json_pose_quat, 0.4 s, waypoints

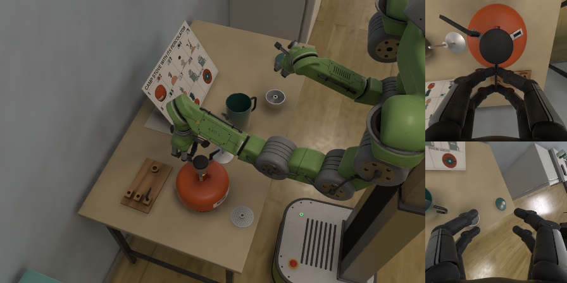R 354 -369 327, 26 -70 -67, -43 -70 57, 63, tips 18 -39 147, 18 40 147, -18 39 146, -18 -39 146. L 620 75 235, 4 -2 -100, 24 97 -1, 0, tips 18 6 146, 18 -8 146, -18 -7 146, -18 7 146. Base. Camera 305 745 1382, 17 -54 -83, -96 -27 -3
{"right": {"position": [0.354, -0.369, 0.327], "rotation": [0.351, 0.899, -0.159, 0.208], "gripper": 0.063, "thumb": [0.018, -0.039, 0.147], "index": [0.018, 0.040, 0.147], "middle": [-0.018, 0.039, 0.146], "ring": [-0.018, -0.039, 0.146]}, "left": {"position": [0.620, 0.075, 0.235], "rotation": [0.024, 0.121, 0.992, -0.009], "gripper": 0.000, "thumb": [0.018, 0.006, 0.146], "index": [0.018, -0.008, 0.146], "middle": [-0.018, -0.007, 0.146], "ring": [-0.018, 0.007, 0.146]}, "base": [0.000, 0.000, 0.000]}

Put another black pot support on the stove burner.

{"right": {"position": [0.354, -0.369, 0.328], "rotation": [0.352, 0.899, -0.160, 0.208], "index": [0.018, 0.039, 0.146], "middle": [-0.018, 0.040, 0.146]}, "left": {"position": [0.619, 0.075, 0.235], "rotation": [0.023, 0.120, 0.992, -0.008], "gripper": 0.004, "thumb": [0.019, 0.010, 0.146], "index": [0.018, -0.011, 0.146], "middle": [-0.018, -0.010, 0.146], "ring": [-0.018, 0.010, 0.146]}}
